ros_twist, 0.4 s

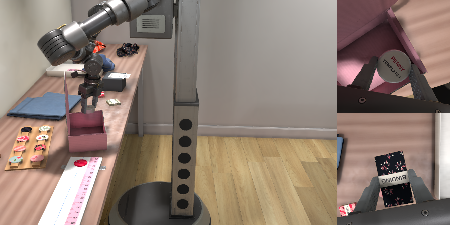R 463 -400 153, 40 7 -91, 16 -99 0, 49. L 311 201 115, 17 -12 -98, -54 -84 1, 55. Base. Camera -22 1818 809, -1 -92 -40, -100 0 2

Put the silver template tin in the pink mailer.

right_twist: {linear: {x: 0.000, y: 0.000, z: 0.000}, angular: {x: 0.00, y: 0.00, z: 0.00}}
right_gripper: {position: 0.048}
left_twist: {linear: {x: 0.007, y: 0.003, z: -0.075}, angular: {x: 0.03, y: -0.02, z: -0.02}}
left_gripper: {position: 0.052}
cmd_vel: {linear: {x: 0.000, y: 0.000}, angular: {z: 0.000}}
